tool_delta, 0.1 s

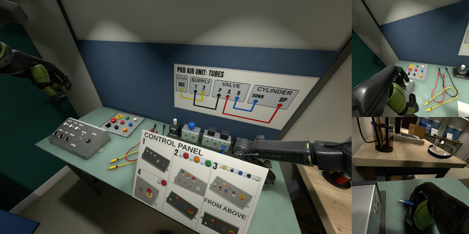R 420 582 283, 32 92 21, 56 0 -83, 1, tips 18 35 105, 20 58 107, 6 44 68, -10 40 61, -21 40 55. L -335 164 335, 28 95 9, 34 -1 -94, 21, tips 17 -22 106, 17 -72 107, 6 -44 74, -10 -40 66, -21 -39 59. Base. Head 0 37. Camera 577, 0 60 80, 100 0 0

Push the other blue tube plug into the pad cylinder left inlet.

R500500501500500500499t502510495i501489494m500500497r500500498l500500498 L500500500500500500501t500500500i500500500m500500500r500500500l500500500 B500500500
